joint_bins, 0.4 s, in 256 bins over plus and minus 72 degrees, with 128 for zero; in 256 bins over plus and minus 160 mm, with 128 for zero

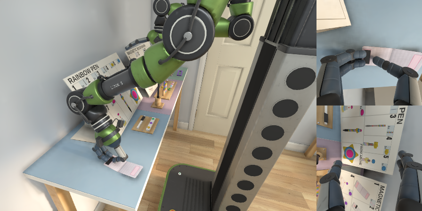R joints -10 -17 124 4 -105 -10, 428 -126 269, 60 29 -74, 70 24 67, 126, tips 0 -75 146, 12 74 147, -12 74 147. L joints 6 10 51 -11 -99 -15, 390 273 3, 0 0 -100, -98 20 0, 13, tips 0 16 129, 12 -15 130, -12 -15 130. Torso joints 808. Base. Camera 148 610 463, 20 -84 -50, -96 -26 4

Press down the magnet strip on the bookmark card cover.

128 128 128 128 128 128 255 128 128 128 128 128 128 128 128 128 128 129 125 128 130 128 29 128 129 129 128 127 128 128 128 128 128 128 128 128
